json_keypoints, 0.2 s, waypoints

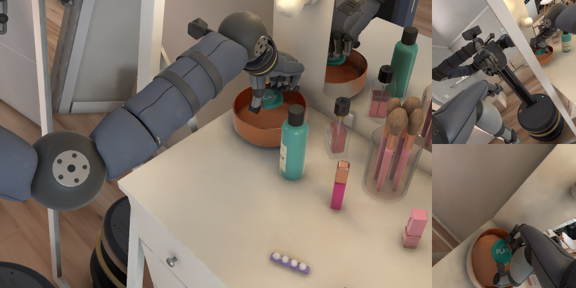R 714 -335 61, 0 0 -100, 98 20 0, 30, tips 16 17 107, 16 79 108, 6 45 62, -10 42 56, -22 42 51. L 435 -73 256, 0 0 -100, -100 0 0, 96, tips 15 12 123, 21 -106 124, 4 -106 125, -13 -107 122, -28 -104 102. Camera 198 -807 623, 45 56 -69, 74 -67 -6
{"right": {"points": [713.5, -334.7, 180.5, 689.0, -339.6, 60.5, 738.4, -329.6, 60.5], "thumb": [16.2, 16.6, 107.5], "index": [16.0, 79.0, 108.1], "middle": [6.0, 45.0, 62.5], "ring": [-10.4, 42.1, 56.2], "little": [-21.8, 42.3, 51.2]}, "left": {"points": [435.4, -72.6, 376.3, 377.3, -72.6, 256.3, 493.3, -72.4, 256.2], "thumb": [15.1, 12.0, 123.1], "index": [21.1, -105.7, 124.2], "middle": [4.0, -106.2, 125.3], "ring": [-12.5, -106.9, 121.6], "little": [-28.2, -104.4, 102.2]}}

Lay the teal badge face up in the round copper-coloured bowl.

{"right": {"points": [715.9, -334.9, 163.3, 698.9, -338.4, 43.2, 733.2, -331.5, 43.3], "thumb": [15.9, 22.9, 105.7], "index": [17.0, 70.9, 106.1], "middle": [6.0, 45.0, 62.4], "ring": [-10.6, 42.3, 55.9], "little": [-20.9, 41.5, 50.9]}, "left": {"points": [435.4, -72.2, 376.4, 377.3, -72.4, 256.4, 493.3, -72.2, 256.4]}}
